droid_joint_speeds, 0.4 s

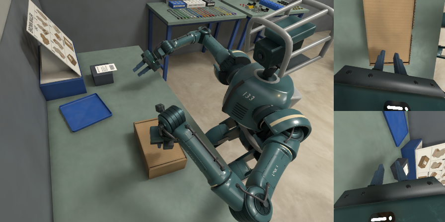R joints 126 81 -122 119 66 -45 -49, 526 -344 127, 78 13 -61, 61 8 79, 31. L joints 88 42 -66 97 101 -101 -35, 465 155 139, -2 -26 -97, -100 5 0, 24. Torso joints 247. Base. Camera 577 539 717, -19 -68 -71, -98 18 9

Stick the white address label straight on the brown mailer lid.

[-0.19, 0.06, 0.05, -0.76, 0.88, 0.50, -1.31, 0.72, 0.00, 0.00, 0.00, 0.00, 0.00, 0.00, 0.00, 0.78, 0.000, 0.000, 0.000, 0.000]
